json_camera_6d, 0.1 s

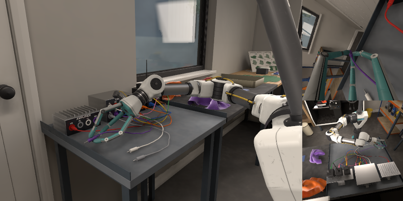R -188 129 690, -67 63 -38, 40 75 53, 5, tips 0 -17 199, 4 2 199, -5 3 199. Base. Camera 357, 0 -97 -26
{"arm": {"position": [-0.188, 0.129, 0.690], "rotation": [-0.623, -0.199, 0.756, 0.403, 0.746, 0.529], "gripper": 0.005, "thumb": [0.000, -0.017, 0.199], "index": [0.004, 0.002, 0.199], "middle": [-0.005, 0.003, 0.199]}, "base": [0.000, 0.000, 0.000]}

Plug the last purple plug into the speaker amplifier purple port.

{"arm": {"position": [-0.188, 0.102, 0.708], "rotation": [-0.455, -0.230, 0.860, 0.478, 0.752, 0.454], "gripper": 0.008, "thumb": [0.000, -0.004, 0.195], "index": [-0.013, -0.008, 0.191], "middle": [0.011, -0.006, 0.191]}, "base": [0.000, 0.000, 0.000]}
